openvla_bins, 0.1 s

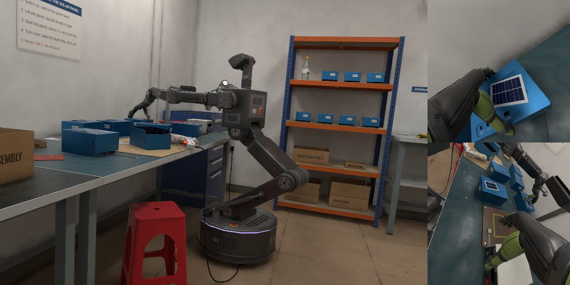R 5 -256 2460, -7 99 12, -69 4 -72, 96, tips 15 -12 123, 21 106 124, 4 106 125, -13 107 122, -28 104 102. L -520 -160 2259, -8 99 13, 97 11 -24, 96, tips 16 24 116, 21 -120 115, 4 -119 118, -13 -119 114, -28 -111 97. Base. Camera 965, 7 -99 -12

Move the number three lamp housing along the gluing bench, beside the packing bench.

128 128 128 128 128 128 255 128 128 128 128 128 128 128 128 128 128 128 128 128 128 128 128 127 128 128 128 128 255 128 128 128 128 128 128 128 128 128 128 128 128 128 128 128 128 128 128
